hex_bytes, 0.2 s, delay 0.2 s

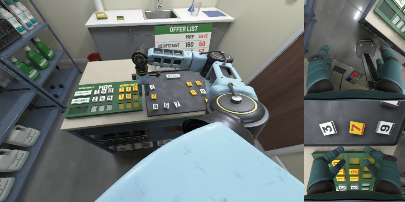R -46 453 402, 0 100 0, 12 0 -99, 46, tips 19 -31 131, 19 31 131, -19 31 131, -19 -31 131. L -474 250 73, 0 100 0, 77 0 64, 112, tips 19 66 131, 19 -66 131, -19 -66 131, -19 66 131. Base. Head -40 54. Camera 528, 0 81 58, 100 0 0

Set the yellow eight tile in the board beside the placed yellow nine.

7FF7F98048008008009558008008008008008008008008008008008008088038038008008000008008008008008008008008008008008008006E2650801800800
